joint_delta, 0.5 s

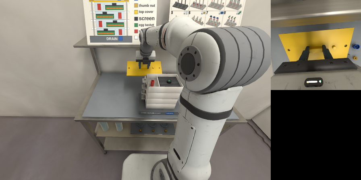R joints -13 10 95 -5 54 14, 606 109 227, 37 1 -93, 2 -100 0, 45. Torso joints 386. Base. Head 1 43. Camera 6 152 572, 73 2 -68, 2 -100 0

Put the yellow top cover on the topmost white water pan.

R576424462544668400490 B500500500
